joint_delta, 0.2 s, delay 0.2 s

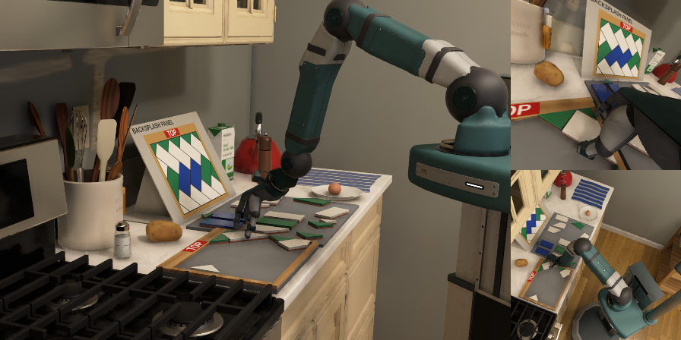R joints 70 59 108 -28 31, 284 -522 39, 34 -3 -94, -7 -100 0, 37, tips 15 11 125, 15 82 126, 6 43 74. Torso joints 852. Base. Camera 1090 973 540, -48 -85 -20, -87 48 3

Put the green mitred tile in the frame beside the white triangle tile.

R510481510505507503t500498500i500501500m500500500
